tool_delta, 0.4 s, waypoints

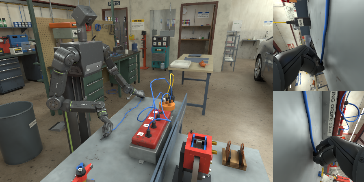R -206 630 922, -21 67 -71, 91 -12 -39, 11, tips 12 28 104, 21 50 105, 5 51 104, -8 33 51, -18 33 46. L 50 632 1528, 33 65 69, -92 6 38, 4, tips 13 -26 104, 13 -50 105, 5 -37 55, -8 -34 49, -18 -34 44. Base. Camera 647, -1 35 94, 100 2 0

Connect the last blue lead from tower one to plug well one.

R468513453489513507489t502511497i498493498m500496499r500500498l500501497 L472489451511512493496t503481493i503518492m500500498r500499499l500500499 B500500500
